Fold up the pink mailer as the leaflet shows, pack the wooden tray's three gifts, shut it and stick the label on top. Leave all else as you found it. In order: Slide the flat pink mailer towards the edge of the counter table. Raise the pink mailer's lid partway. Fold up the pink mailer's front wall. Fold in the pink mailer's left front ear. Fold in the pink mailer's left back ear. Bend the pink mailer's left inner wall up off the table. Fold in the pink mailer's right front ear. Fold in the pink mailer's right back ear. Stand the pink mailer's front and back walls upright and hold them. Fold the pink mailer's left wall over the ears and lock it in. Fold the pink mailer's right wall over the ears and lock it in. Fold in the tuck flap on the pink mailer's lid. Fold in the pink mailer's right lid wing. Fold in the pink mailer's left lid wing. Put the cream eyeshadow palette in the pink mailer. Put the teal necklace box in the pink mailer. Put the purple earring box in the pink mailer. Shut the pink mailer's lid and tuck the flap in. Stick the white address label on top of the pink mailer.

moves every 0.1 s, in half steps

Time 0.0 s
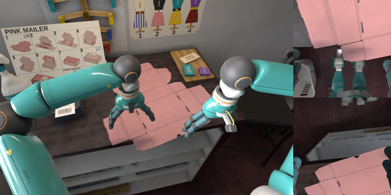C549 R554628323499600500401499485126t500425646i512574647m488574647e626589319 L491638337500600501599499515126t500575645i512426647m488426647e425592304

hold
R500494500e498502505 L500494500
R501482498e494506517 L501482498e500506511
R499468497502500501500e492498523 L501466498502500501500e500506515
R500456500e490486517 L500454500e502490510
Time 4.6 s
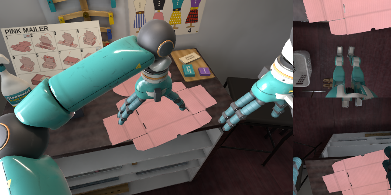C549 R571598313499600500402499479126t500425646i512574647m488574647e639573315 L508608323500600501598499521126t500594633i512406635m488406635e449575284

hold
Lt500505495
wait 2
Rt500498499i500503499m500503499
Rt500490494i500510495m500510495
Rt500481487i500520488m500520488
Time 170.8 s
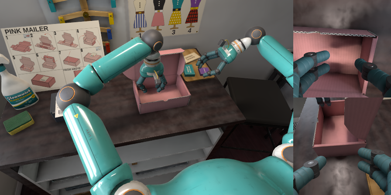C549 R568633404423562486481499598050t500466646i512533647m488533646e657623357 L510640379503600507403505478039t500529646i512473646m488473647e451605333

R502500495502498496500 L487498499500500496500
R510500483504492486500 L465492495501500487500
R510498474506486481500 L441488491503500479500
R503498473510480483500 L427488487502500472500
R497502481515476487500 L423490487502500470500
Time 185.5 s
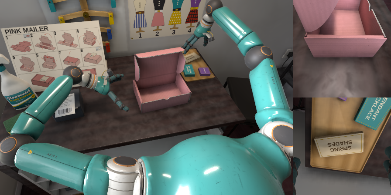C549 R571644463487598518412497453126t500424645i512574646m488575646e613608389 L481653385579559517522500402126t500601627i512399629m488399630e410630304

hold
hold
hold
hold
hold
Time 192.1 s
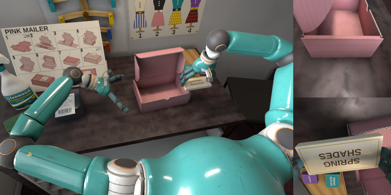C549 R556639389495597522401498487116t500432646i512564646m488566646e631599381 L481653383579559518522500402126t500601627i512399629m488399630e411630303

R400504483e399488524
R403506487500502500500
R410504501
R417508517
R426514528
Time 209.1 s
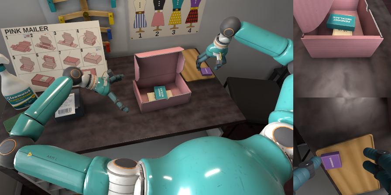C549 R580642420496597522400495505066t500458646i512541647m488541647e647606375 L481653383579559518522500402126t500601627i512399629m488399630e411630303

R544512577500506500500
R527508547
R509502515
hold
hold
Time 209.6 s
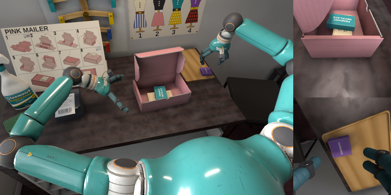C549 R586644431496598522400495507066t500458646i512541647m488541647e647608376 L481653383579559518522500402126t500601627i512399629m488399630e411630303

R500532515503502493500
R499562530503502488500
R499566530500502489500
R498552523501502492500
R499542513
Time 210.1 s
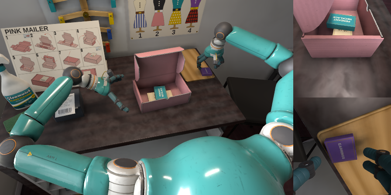C549 R586656437505597523400503509066t500458646i512541647m488541647e643612379 L481653383579559518522500402126t500601627i512399629m488399630e411630303

R499536508e499508502
R499532506
R499528506
R499518502
R502510501
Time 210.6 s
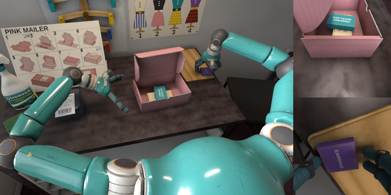C549 R586663439504597524400502509066t500458646i512540646m488541647e643615380 L481652383579559518522500402126t500601627i512399629m488399630e411630303

hold
hold
R500502500i500502501
R498496499
R487496499i500502501
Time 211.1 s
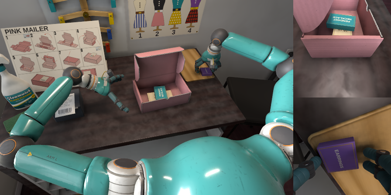C549 R586663439504597523400502509066t500458646i512541647m488541647e643615380 L481653383579559518522500402126t500601627i512399629m488399630e411630303

R477498498
R472498498i500499500
R474500499i500499500
R483502499500500504500
R491502500501500507500
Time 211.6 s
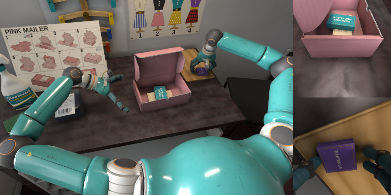C549 R579663438503597524400501509066t500458646i512541647m488541647e639615382 L481653383579559518522500402126t500601627i512399629m488399630e411630303

R498504499500500509500
R500504500500500511500
R502504501
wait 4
R500502500
hold
hold
Rt500508500i500492500m500492500
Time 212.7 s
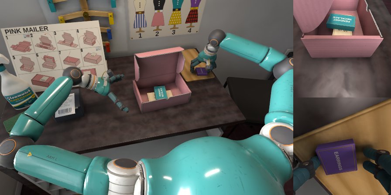C549 R579664438498597524401495509066t500458646i512541647m488541647e641616381 L481653383579559518522500402126t500601627i512399629m488399630e411630303

Rt500512500i500488500m500488500
Rt500512500m500488500
Rt500501500i500499500m500499500
Rt500503499i500501499m500497499
Rt500507498i500499499m500494498
Rt500509498i500496499m500492498
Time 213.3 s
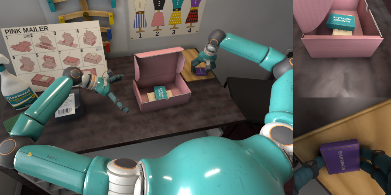C549 R579664438498597524401495509053t500465645i512534646m488535647e641616381 L481653383579559518522500402126t500601627i512399629m488399630e411630303

R500502500
R500502500499500502500t500510498i500493499m500490498
Rm500489499
hold
hold
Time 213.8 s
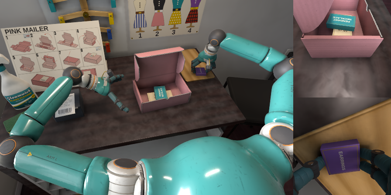C549 R579664438497597523401495509050t500466645i512533646m488534646e641616381 L481653383579559518522500402126t500601627i512399629m488399630e411630303

hold
hold
R501480498
R499458493500498500500
R488448464500496500500
R479456429500494500500e516472485
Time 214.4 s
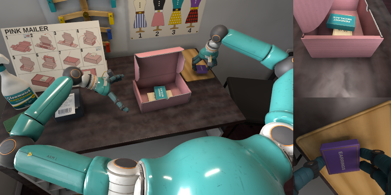C549 R578657435497597523400495508050t500466645i512533646m488534647e642613380 L481653383579559518522500402126t500601627i512399629m488399630e411630303

R477458410500494500500
R478462404500494500500
R474464403498492499500
R474462403498492499500
R473462404498492499500
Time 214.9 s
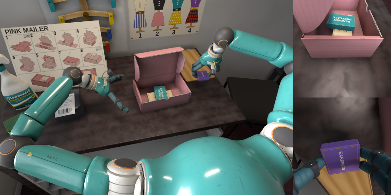C549 R572646409496597524400495501050t500466645i512533646m488534647e645607377 L481653383579559518522500402126t500601627i512399629m488399630e411630303

R470462407497492501500e490472498
R455470420497494501500e471468506
R440482440500496500500
R417494460
R401500475
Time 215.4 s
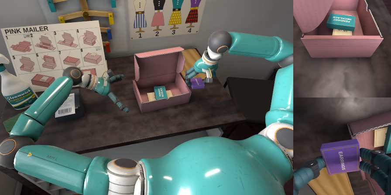C549 R557639389494597523400495496050t500466645i512533646m488534647e633600380 L481653383579559518522500402126t500601627i512399629m488399630e411630303

R395504481
R397506486
R406508504e409494512
R414510520
R429518531
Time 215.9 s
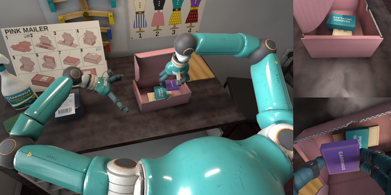C549 R530641388495597523400496496050t500466645i512533646m488534647e606599386 L481653383579559518522500402126t500601627i512399629m488399630e411630303

R441528533
R466550522
R490566508
R502558501
R501540498499498502500
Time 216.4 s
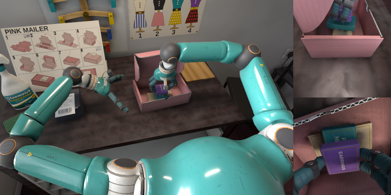C549 R522655393495597523400495496050t500466645i512533646m488534647e599606388 L481653383579559518522500402126t500601627i512399629m488399630e411630303

R500520500
R500506500500500500500
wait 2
Rt500507499i500496500m500492499
Rt500502500i500499500m500497500
Rt500499500i500501500m500501500
Rt500498500i500502500m500502500
Rt500497500i500504500m500503500
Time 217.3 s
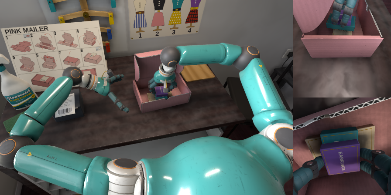C549 R521657393494597522400495495054t500464645i512534646m488536647e599608388 L481653383579559518522500402126t500601627i512399629m488399630e411630303

Rt500496500i500504500m500504500
Rt500488500i500511500m500511500
Rt500490500i500510500m500509500
hold
Ri500504500
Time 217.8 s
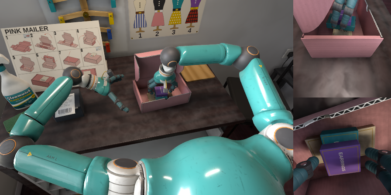C549 R522657393494597522400495495074t500454645i512544646m488545647e599608388 L481653383579559518522500402126t500601627i512399629m488399630e411630303

hold
hold
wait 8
R509466489e511476494 L513510501500498500500
R523432478e518456489 L524522504500494500500
R538424473 L531526505500494500500
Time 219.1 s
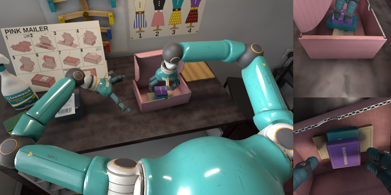C549 R524650390494597523400495495076t500453645i512546646m488546647e601603387 L484655384579559519524500403126t500601627i512399629m488399630e411631304

R553436480 L531526505500494500500
R572458497 L531526505500494500500
R588478514 L530522507500494500500
R596490521 L530518507
R595492523 L528512506
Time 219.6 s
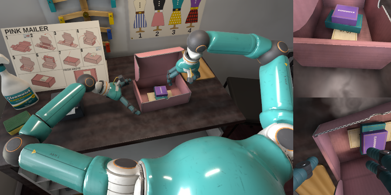C549 R545639391494597523400495495076t500453645i512546646m488546647e621600384 L492661386578559523528500404126t500601627i512399629m488399630e412634307

R595494523e596504471 L525510507
R589494523 L524506506
R553496513 L515502505
R516498503
R500500500
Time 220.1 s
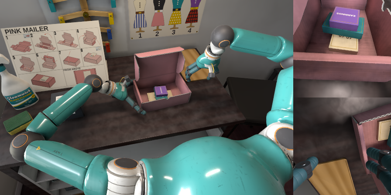C549 R562638395494597523400495495076t500453645i512546646m488546647e638601378 L497663387578559523528500404126t500601627i512399629m488399630e413636310

hold
R499500502498502499500t500505500i500495500m500496500 Lt500496504i500505503m500504503
R500494509490512502500t500512500i500489500m500489500 Lt500488510i500513508m500513508
R500490515481522507500t500508500i500494500m500495500 Lt500488510i500513509
R499488517476524509500t500502500 Lt500487510i500512508m500511507
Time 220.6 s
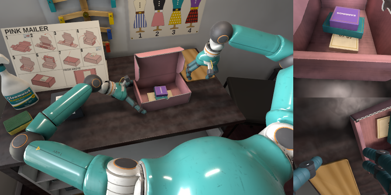C549 R562637396493599516400493504061t500461645i512539646m488539647e637601379 L497663387578559523528500404126t500592634i512408635m488408636e413636310

R501488518476524509500t500501500i500499500m500499500 Lt500488508i500497498m500509506
R501490518477526507500t500511499i500491500m500491499 Lt500501499m500506504
R499490517477526507500t500503500i500497500m500497500 Lm500506504
R501490518477524507500t500507499i500494499m500494499 Lt500499500m500501500
R501488518477524507500t500497500i500501500m500500501 Lt500488506i500506503m500508503
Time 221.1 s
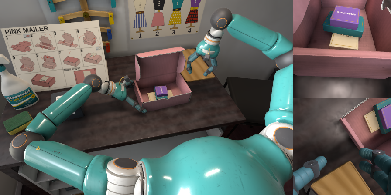C549 R562634401487599495405489530051t500466645i512534646m488535646e636603380 L497663387578559523528500404126t500589636i512405633m488416641e413636310

R501488518477526507500 Lt500477510i500513507m500516506
R501490518476526509500t500497501i500501501 Lt500472511i500519510m500523508
R501490518476526509500 Lm500524509
R501490518477526507500m500500499 Lm500525509
R501490518477524507500e497500501 L500502500i500511506m500526509
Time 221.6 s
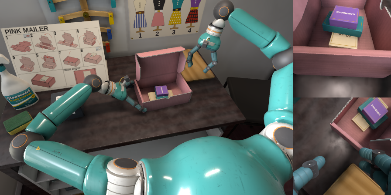C549 R562630405476594477416492554054t500464646i512534647m488535647e634605381 L497663387578559523528500404126t500581641i512413638m488417641e413636310

R502490516477524507500
R502488516477526507500
R501490518477526507500
R501490518476526509500
R502490516476526509500
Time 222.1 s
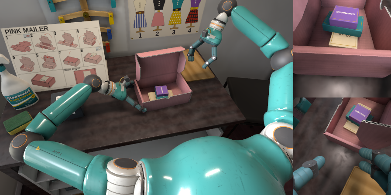C549 R562627410462585464432501574053t500464646i512534647m488535646e633606382 L497663387578559523528500404126t500581641i512413638m488417641e413636310

R502490516477524507500
R502490516477524507500
R500490515477526507500 Lt500478507i500510505m500527509
R502490516479526508500
R502490516476526509500
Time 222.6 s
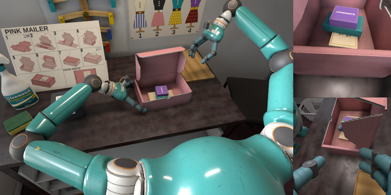C549 R562624414446573457451515586053t500464646i512534647m488535646e634609382 L497663387578559523528500404126t500581641i512413638m488417641e413636310

R502490516476524509500
R502492516477524507500 Lm500528509
R502490516477526507500
R502490516476526509500e516506494
R500490515476526509500
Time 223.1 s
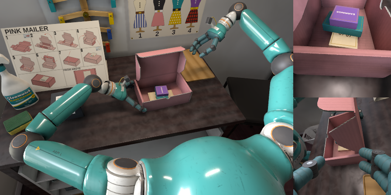C549 R562621418431558457471533590053t500464646i512534647m488535646e637611382 L497663387578559523528500404126t500581641i512413638m488417641e413636310

R501490513477524507500 Lm500529509
R501490513477524507500e519524497
R500490515477526507500e520528496
R500492515476526509500e520528494 Le500504500
R501490513478526510500e523524493 Lt500479508i500509505m500530510
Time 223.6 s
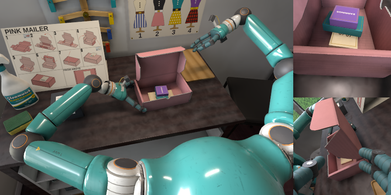C549 R562618423417543464489551585053t500464646i512534647m488535646e642617381 L497663387578559523528500404126t500581641i512413638m488417641e413636310

R501490513479526508500e525524489
R501492513477524507500e519526491 Le501494503
R501490513476524509500e519526491
R501490513476526509500e523524488
R501492513477524507500e521522488
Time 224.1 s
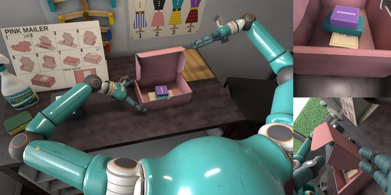C549 R562615427407529477504569572053t500464646i512534647m488535646e648624378 L497663387578559523528500404126t500582640i512413638m488418642e413635310

R500494509487514505500e512512492
Re503504499
hold
R500500500 Lt500479508i500508504m500531509
R495500498
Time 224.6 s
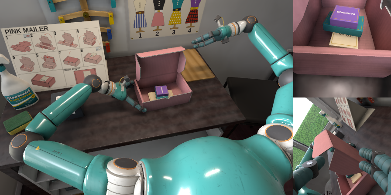C549 R562614428405526481507573568053t500464646i512534647m488535646e650625377 L497663387578559523528500404126t500582640i512413638m488418642e413635310

R464500488503500499500e487518509
R431500478504500500500e471536520
R419500474504498502500e470526517
R419500474505498502500
R429502472 Li500506503m500531509
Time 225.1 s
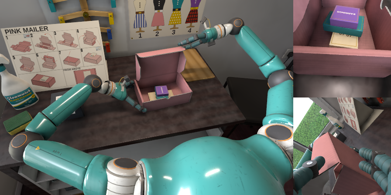C549 R543614422405526481505571571053t500464646i512534647m488535646e643630381 L497663387578559523528500404126t500582640i512414638m488418642e413635310

R442504469504500502500
R456508467508498501500
R467510465513496501500
R486510463520494505500
R502512461528492506500
